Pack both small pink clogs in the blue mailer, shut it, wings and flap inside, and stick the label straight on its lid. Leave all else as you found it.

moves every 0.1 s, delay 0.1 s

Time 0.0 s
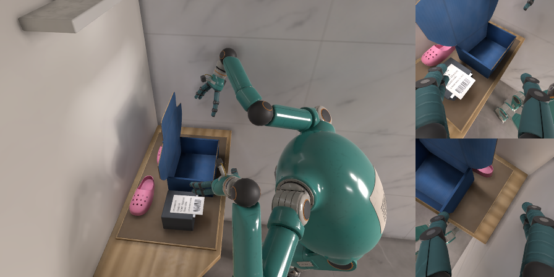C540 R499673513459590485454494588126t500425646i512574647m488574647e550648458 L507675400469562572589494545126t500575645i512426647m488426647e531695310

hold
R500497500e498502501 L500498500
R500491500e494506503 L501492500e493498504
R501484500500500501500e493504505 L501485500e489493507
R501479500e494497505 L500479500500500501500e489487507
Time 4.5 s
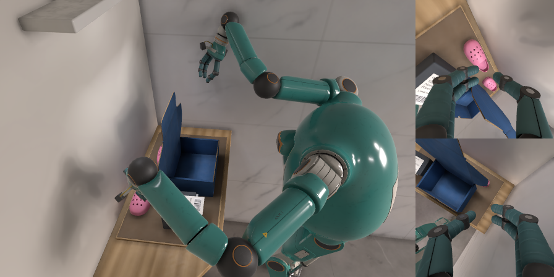C540 R499638513459590485454494588027t500476645i512520646m488520646e553623465 L444676394473583548430449549025t500524645i512482646m488482646e517651322

Rt500501500i500500501m500500501 L488536510502479479500t500498500
Rt500498501i500504501m500504501 L491534515502480479500i500499500m500499500
R500500500i500506502m500506502 L495531519502482479500
L499527523502484479500
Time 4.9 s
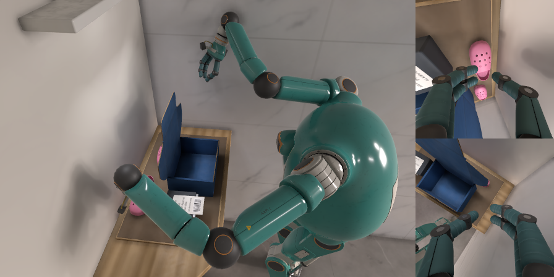C540 R499638513459590485454494588023t500479645i512519646m488519646e553623465 L439692399487588545406474522025t500522646i512480647m488480647e509658332

L502522527503485480500
L505517530503488482500
L507512531503490483500
L508507530502492485500
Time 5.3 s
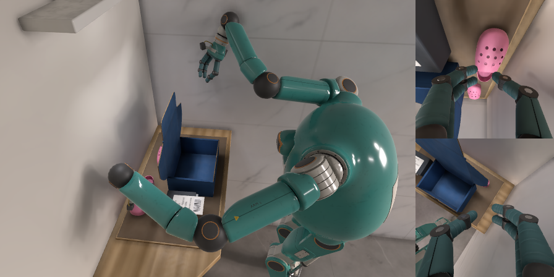C540 R499638513459590485454494588025t500478645i512521646m488521646e553623465 L441701411503588547400503502025t500522646i512479647m488479647e503663345

L507503527502494488500
L506501520502496492500
L504500513502498495500
L502500506
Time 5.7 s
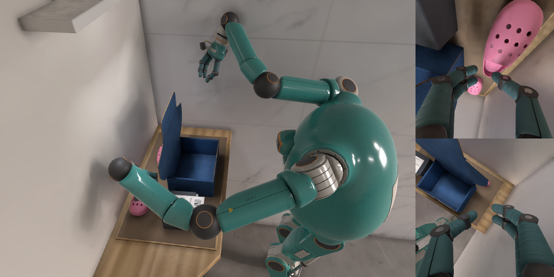C540 R499638513459590485454494588025t500478645i512521646m488521646e553623465 L444702422514585551402520494025t500522646i512479647m488479647e500665355

hold
L500500500500500500500
hold
L500500500
L501504503498501501500
L502510507495502503500e499505507
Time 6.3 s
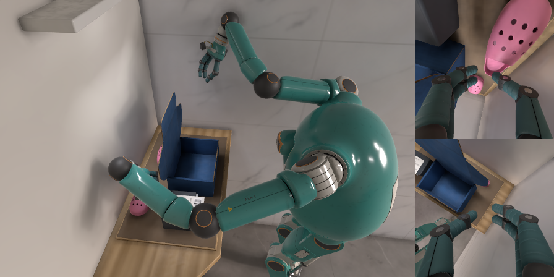C540 R499638513459590485454494588025t500478645i512521646m488521646e553623465 L444702423514585551402520494025t500522646i512479647m488479647e500665356

L503517511493502504500
L504522513492502504500
L504523511493502503500
L502520508
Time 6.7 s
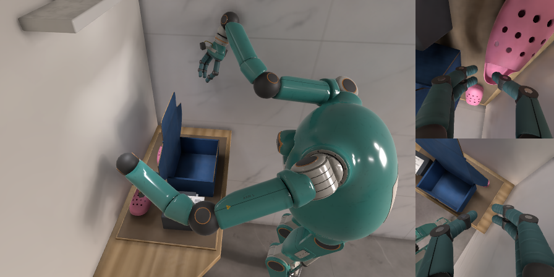C540 R499638513459590485454494588025t500478645i512521646m488521646e553623465 L446710427511590541401515495025t500522646i512479647m488479647e499667359

L501515504
L500510501
L501505501
hold
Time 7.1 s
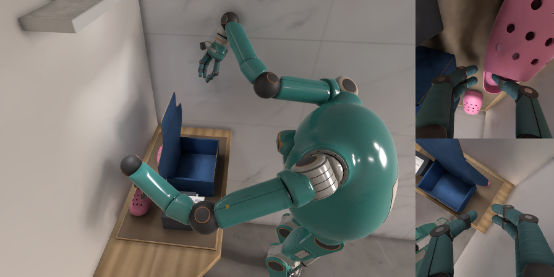C540 R499638513459590485454494588025t500478645i512521646m488521646e553623465 L446716429511591540401514496024t500521645i512479647m488479647e499670361

hold
Lt500497500i500504500m500504500
Lt500495500i500506500m500506500
hold
Lt500495500i500506500m500506500
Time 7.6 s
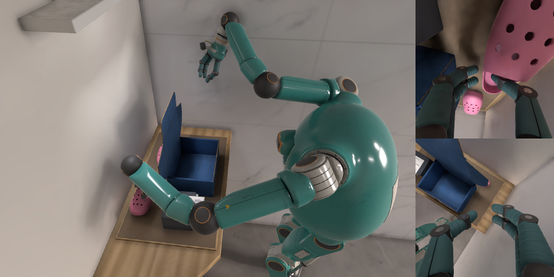C540 R499638513459590485454494588025t500478645i512521646m488521646e553623465 L446716429510591540401513495020t500519645i512482647m488482647e499670361

Lt500495500i500506500m500506500
Lt500495500i500506500m500506500
L500501500t500495500i500501499m500500499
Lt500495500
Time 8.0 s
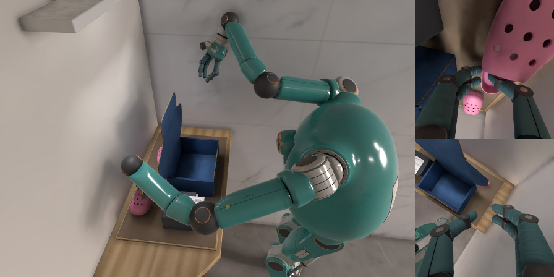C540 R499638513459590485454494588025t500478645i512521646m488521646e553623465 L446716429511591540401514496007t500513645i512489647m488488647e499670361

Lt500495500
Lt500495500
Lt500497498i500503499m500503499
Lt500487492i500512495m500512495
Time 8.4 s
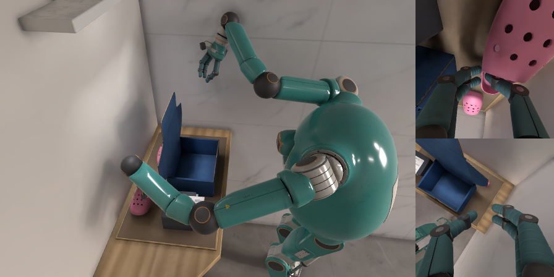C540 R499638513459590485454494588025t500478645i512521646m488521646e553623465 L446716429511591540401514496003t500507645i512487646m488486646e499670361

Lt500477486i500521491m500521491
Lt500482490i500516494m500516494
Lm500514495
Lm500514494
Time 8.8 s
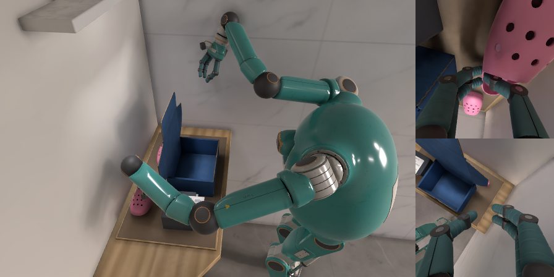C540 R499638513459590485454494588025t500478645i512521646m488521646e553623465 L446716429511591540401514496000t500505643i512491646m488490646e499670361

Li500514493
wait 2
L500495500
L500488499
L498480493
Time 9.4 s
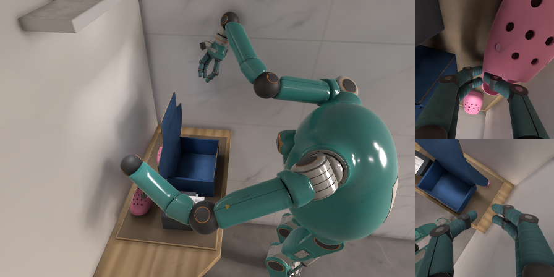C540 R499638513459590485454494588025t500478645i512521646m488521646e553623465 L446715429511591540401514496000t500505644i512491646m488490645e499670361

L496474486
L494470474
L495469464
L500471457
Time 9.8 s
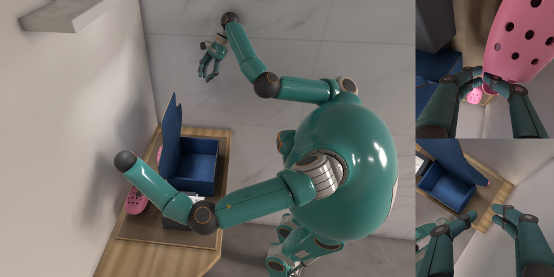C540 R499638513459590485454494588025t500478645i512521646m488521646e553623465 L444703421511591540401514496000t500505644i512491646m488490645e499664357

L507474455t500482489i500516492m500515493
L518478454t500479487i500518491m500517492
L530482456501501499500t500477485i500520490m500519490
L541487461501501498500t500476484i500521489m500520490e530494450
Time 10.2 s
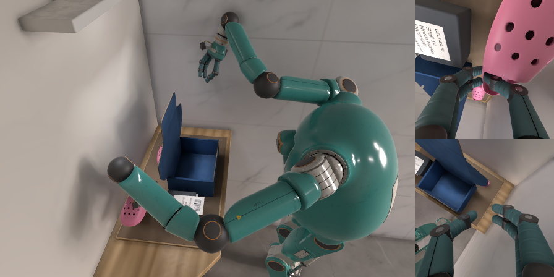C540 R498638513459590485454494588025t500478645i512521646m488521646e553623465 L452692399511591540401514496000t500505643i512491646m488490645e506657337

L549490468501500497500e534489451
L554490482m500520490e535482456
L555487498501500498500
L550483517
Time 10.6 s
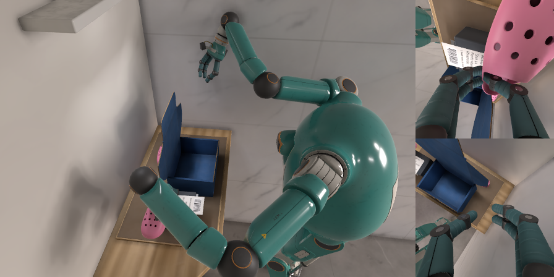C540 R499638513459590485453494588025t500478645i512521646m488521646e553623465 L471688390513590541401516496000t500504643i512491645m488491645e518653321

L541479534
L530477547
L521478555500499500500
L514481560t500478486i500520490m500519491
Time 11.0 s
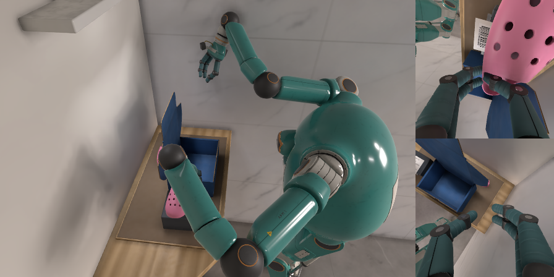C540 R499638513459590485454494588025t500478645i512521646m488521646e553623465 L488678409513590541401516495000t500504643i512491645m488491645e516648323

L510486561499499501500t500483491i500515493m500514494
L507494563t500484491
L505502564500499502500
L503511562
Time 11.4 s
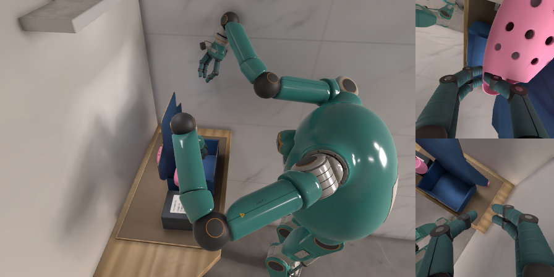C540 R499638513459590485454494588025t500478645i512521646m488521646e553623465 L491675436510591539401514494000t500505644i512491646m488490645e501653346

L501517559t500480489i500517492m500516493
L500522553t500478486i500519490m500518491
L498523546t500475484i500522488m500520489
L498518533t500476484
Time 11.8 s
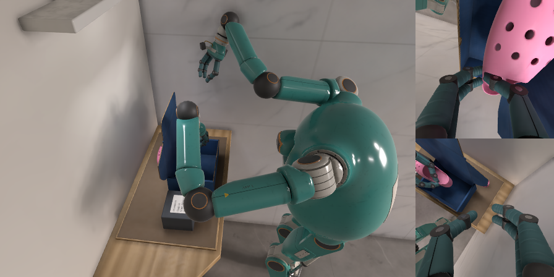C540 R499638513459590485454494588025t500478645i512521646m488521646e553623465 L491683459510591540401514493000t500504644i512491645m488491645e496658367

L498512521
L499506509t500478486i500520490m500519491
Lt500483491i500516493m500514494
Lt500484491i500515493
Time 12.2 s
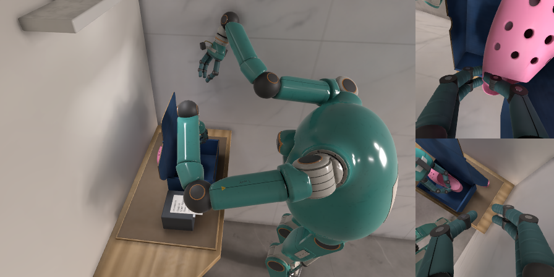C540 R499638513459590485454494588025t500478645i512521646m488521646e553623465 L491687465510591540401514493000t500504643i512491646m488490645e495660372

hold
L499501500
L498505500
L496512501
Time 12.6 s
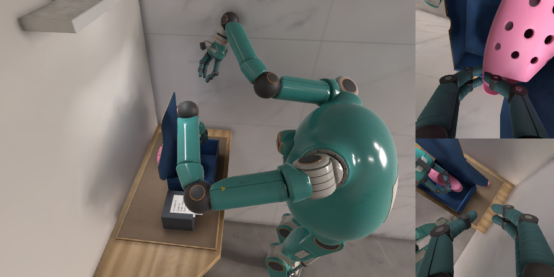C540 R499638513459590485454494588025t500478645i512521646m488521646e553623465 L491687465510591540401514493000t500505644i512491646m488490645e495660372

L493521501500501500500
L490530501
L491535501
L492535501
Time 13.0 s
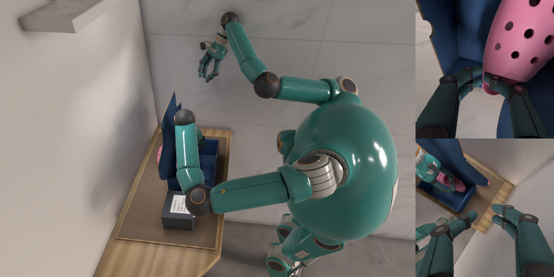C540 R499638513459590485454494588025t500478645i512521646m488521646e553623465 L487700465511591540401514494000t500505644i512491646m488490645e497666371

L493531500
L494526500499500501500
L496520500
L497515500
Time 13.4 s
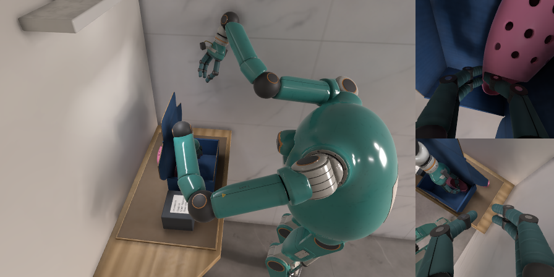C540 R499638513459590485454494588025t500478645i512521646m488521646e553623465 L485710465510591539401513494000t500505644i512491646m488490645e498670371

L498511500
L499507500t500487494i500512495m500511496
L499503500t500496498i500504498m500504499
Lt500501500i500499500m500499500
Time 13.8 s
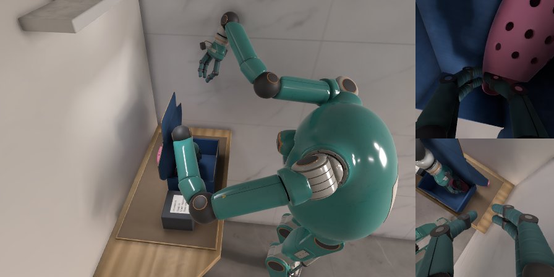C540 R499638513459590485454494588025t500478645i512521646m488521646e553623465 L484714465510591540401513494000t500505644i512491646m488490646e499672371

Lt500502500i500498500m500498500
L500500500t500503500i500497500m500497500
Li500497500m500497500
hold
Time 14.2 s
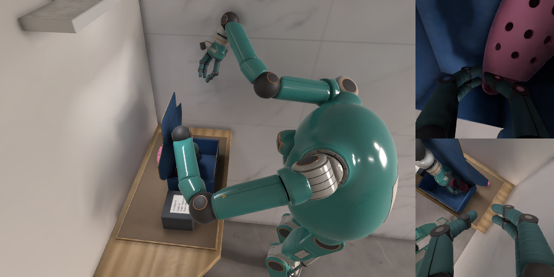C540 R499638513459590485454494588025t500478645i512521646m488521646e553623465 L484714465510591539401513494003t500508644i512488646m488488646e499672371

Lt500505500i500499500m500499500
Lt500505500
Lt500505501i500499500
Lt500503501
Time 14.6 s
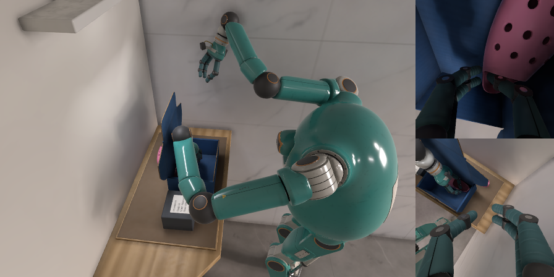C540 R499638513459590485454494588025t500478645i512521646m488521646e553623465 L484714465510591539401513494009t500513644i512487646m488486646e499672371

Lt500502501
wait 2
R498494495501501499500e503494495 L500495500
R497488489503501499500e506486490 L500488500
R494478480505502498500e511478484 L501476500
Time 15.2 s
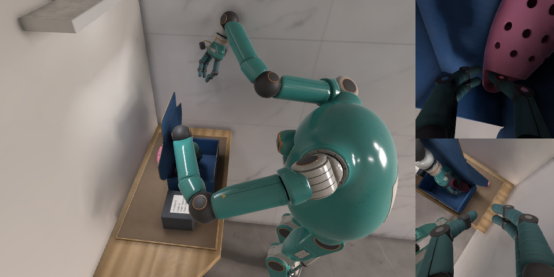C540 R498637512460590486454493589025t500478645i512521646m488521646e554622464 L484713466510591539401513494012t500515645i512486646m488486646e498672371

R492470474506503497500e515471483 L503466499
R491465470507503497500e517469484 L506456497
R490464469507503497500e518470488 L508450494
R490464468508503497500e517471493 L510449488501501500500
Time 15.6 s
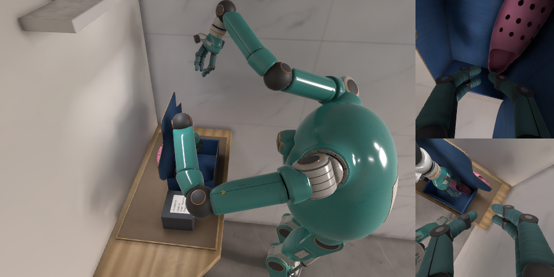C540 R495624501463593496457487589025t500478645i512521646m488521646e560611458 L485697464510591539401513494012t500515645i512486646m488486646e497666371

R490462469508503498500e512474502 L511450482501502501500
R490464470507503498500e507480511 L512455477502506506500
R491469473506503497500e504481522 L511459474504511511500e502484476
R493476479505503498500 L511462469505516516500
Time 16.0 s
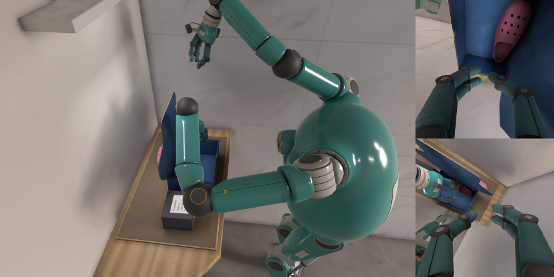C540 R490607486467594510461477589025t500478645i512521646m488521646e565598461 L490674455505590542400503503012t500515645i512486646m488486646e496654363

R495483486503502499500 L510465464505521521500
R497489492 L507465460504524524500
R499496497 L503466458501525525500
L500465458499526524500
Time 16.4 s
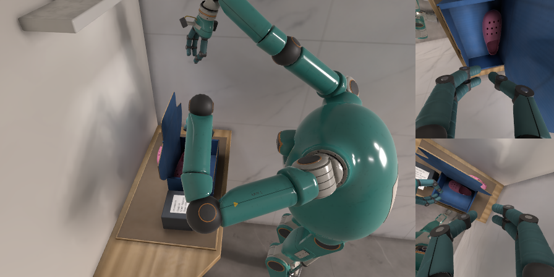C540 R489602483469594514463475589025t500478645i512521646m488521646e566594470 L493659438489587548412469535012t500515645i512486646m488486646e501646345

L499464459497526523500
L505464463495525521500
L514465468494524518500
L517473478494518513500
